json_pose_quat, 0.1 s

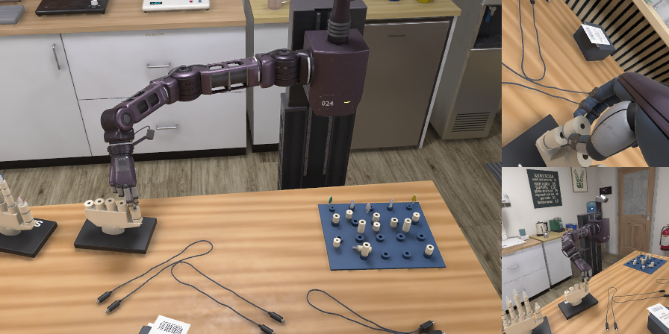R 453 -607 1010, 1 -2 -100, 99 11 1, 16, tips 13 25 104, 20 53 105, 5 53 105, -9 36 47, -18 35 42. Base. Camera 1410 -391 1877, -77 7 -63, 9 100 0
{"arm": {"position": [0.453, -0.607, 1.010], "rotation": [0.010, 0.666, 0.746, -0.004], "gripper": 0.016, "thumb": [0.013, 0.025, 0.104], "index": [0.020, 0.053, 0.105], "middle": [0.005, 0.053, 0.105], "ring": [-0.009, 0.036, 0.047], "little": [-0.018, 0.035, 0.042]}, "base": [0.000, 0.000, 0.000]}

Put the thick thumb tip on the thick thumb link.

{"arm": {"position": [0.453, -0.608, 1.003], "rotation": [0.011, 0.666, 0.746, -0.002], "gripper": 0.001, "thumb": [0.014, 0.039, 0.100], "index": [0.018, 0.044, 0.102], "middle": [0.005, 0.046, 0.102], "little": [-0.018, 0.035, 0.043]}}
